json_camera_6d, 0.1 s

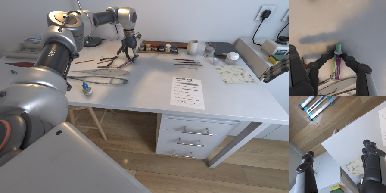R 482 -42 402, 0 70 71, -82 -41 40, 126, tips 0 -75 145, 23 74 147, 0 74 147, -23 74 147. L -86 -237 803, 0 70 71, 73 49 -48, 19, tips 0 19 145, 23 -103 129, 0 -18 147, -23 -103 129. Camera 426, 0 -70 -71
{"right": {"position": [0.482, -0.042, 0.402], "rotation": [-0.574, 0.584, -0.573, -0.819, -0.410, 0.402], "gripper": 0.126, "thumb": [0.000, -0.075, 0.145], "index": [0.023, 0.074, 0.147], "middle": [0.000, 0.074, 0.147], "ring": [-0.023, 0.074, 0.147]}, "left": {"position": [-0.086, -0.237, 0.803], "rotation": [0.684, -0.520, 0.511, 0.729, 0.490, -0.478], "gripper": 0.019, "thumb": [0.000, 0.019, 0.145], "index": [0.023, -0.103, 0.129], "middle": [0.000, -0.018, 0.147], "ring": [-0.023, -0.103, 0.129]}}

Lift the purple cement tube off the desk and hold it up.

{"right": {"position": [0.482, -0.042, 0.402], "rotation": [-0.575, 0.584, -0.573, -0.818, -0.411, 0.403], "gripper": 0.126, "thumb": [0.000, -0.075, 0.145], "index": [0.023, 0.074, 0.147], "middle": [0.000, 0.074, 0.147], "ring": [-0.023, 0.074, 0.147]}, "left": {"position": [-0.086, -0.237, 0.803], "rotation": [0.684, -0.520, 0.511, 0.729, 0.490, -0.478], "gripper": 0.003, "thumb": [0.000, 0.017, 0.145], "index": [0.023, -0.103, 0.129], "middle": [0.000, -0.014, 0.146], "ring": [-0.023, -0.103, 0.129]}}
